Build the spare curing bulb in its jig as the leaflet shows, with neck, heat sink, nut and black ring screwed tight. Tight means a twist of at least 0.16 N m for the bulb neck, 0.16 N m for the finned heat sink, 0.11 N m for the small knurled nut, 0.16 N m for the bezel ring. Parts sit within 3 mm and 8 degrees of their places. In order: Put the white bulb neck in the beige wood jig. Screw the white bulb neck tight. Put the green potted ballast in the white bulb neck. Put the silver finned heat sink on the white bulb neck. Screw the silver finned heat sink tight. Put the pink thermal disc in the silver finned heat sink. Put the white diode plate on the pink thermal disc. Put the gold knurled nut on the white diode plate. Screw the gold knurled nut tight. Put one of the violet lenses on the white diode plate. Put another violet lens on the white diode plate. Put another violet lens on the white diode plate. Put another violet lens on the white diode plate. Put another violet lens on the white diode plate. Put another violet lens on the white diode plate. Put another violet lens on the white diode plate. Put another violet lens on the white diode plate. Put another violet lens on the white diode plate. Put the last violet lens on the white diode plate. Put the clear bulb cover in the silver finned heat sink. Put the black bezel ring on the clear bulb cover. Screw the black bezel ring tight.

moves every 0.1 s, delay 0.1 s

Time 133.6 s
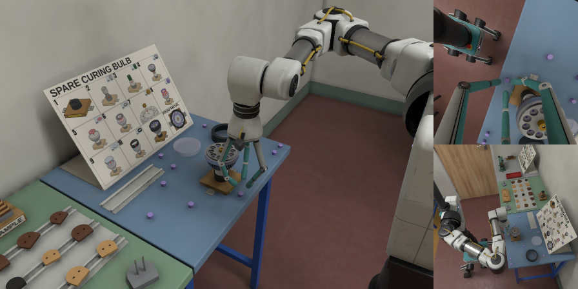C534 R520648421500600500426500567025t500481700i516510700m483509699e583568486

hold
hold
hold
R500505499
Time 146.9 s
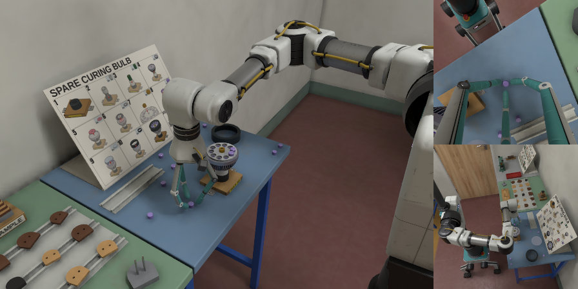C534 R487654411500600500400500505023t500483699i515509700m484509700e555572471

R500502499t500504500i495497499m504497500
Rt500504500i495497499m505498500
Rt500504500i495497500m505498500
Rt500501499i498499499m502499499
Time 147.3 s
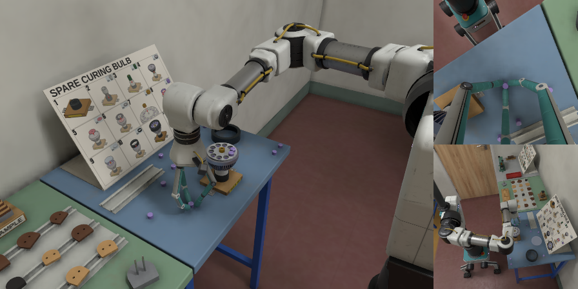C534 R487656411500600500400500505013t500487700i510506700m489506700e555573471

Rt500502499i496498498m503498498
R500497499
R500487499i497498499
R501474499
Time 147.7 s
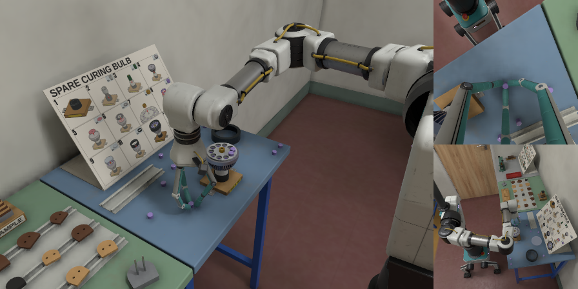C534 R487655411500600500400500505012t500487699i510506699m489506699e556572471

R506458504
R512447512
R521443523499500501500e530470521
R529448533e542472527
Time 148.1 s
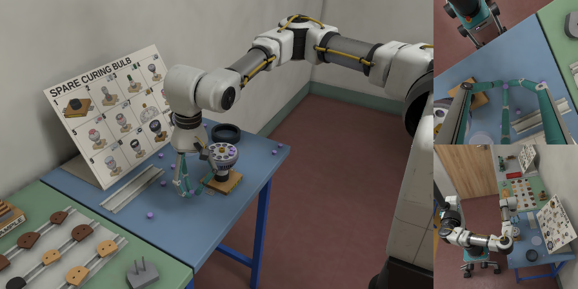C534 R489641414499600500400499505012t500487699i510506699m489506699e560564475

R536457540498500501500
R540465545498501501500
R542474547499501501500
R541483547499501501500
